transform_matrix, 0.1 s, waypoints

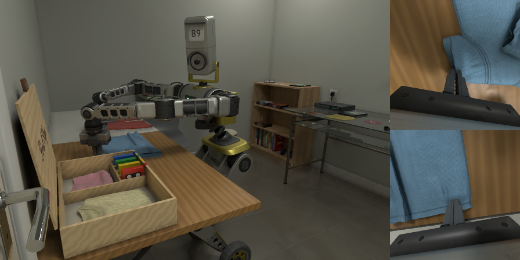R 481 -271 19, 0 24 -97, 100 -1 0, 0. L 570 13 15, -7 -12 -99, -85 53 -1, 4. Base. Camera 738 1091 423, -49 -83 -27, -86 51 1
right matrix: 0.009 1.000 0.001 0.481 0.970 -0.009 0.242 -0.271 0.242 -0.002 -0.970 0.019; gripper: 0.000
left matrix: -0.524 -0.849 -0.070 0.570 -0.839 0.529 -0.124 0.013 0.142 -0.007 -0.990 0.015; gripper: 0.004
base: 0.000 0.000 0.000

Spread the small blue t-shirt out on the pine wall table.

right matrix: 0.012 1.000 -0.006 0.481 0.970 -0.010 0.243 -0.271 0.243 -0.009 -0.970 0.023; gripper: 0.009
left matrix: -0.516 -0.853 -0.078 0.569 -0.844 0.522 -0.124 0.014 0.147 0.002 -0.989 0.009
